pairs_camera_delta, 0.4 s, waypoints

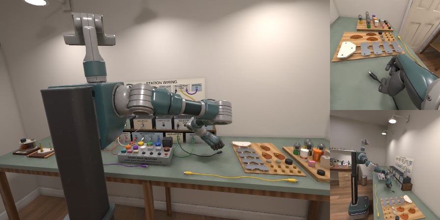R 334 243 1013, 38 78 50, 71 9 -69, 14, tips 17 26 106, 17 67 108, 7 43 74, -10 40 66, -22 39 59. Base. Camera 529, -6 -98 -21

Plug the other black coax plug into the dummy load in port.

position x=+26 y=+52 z=+33 rotation rx=+1.3 ry=+18.1 rz=+3.7 grip=+1 thumb thumb_x=+0 thumb_y=-1 thumb_z=+1 index index_x=+0 index_y=+1 index_z=+0 middle middle_x=+0 middle_y=+0 middle_z=+0 ring ring_x=+0 ring_y=+0 ring_z=+0 little little_x=+0 little_y=+0 little_z=+0 | base forward=+0 left=+0 turn_left=+0.0
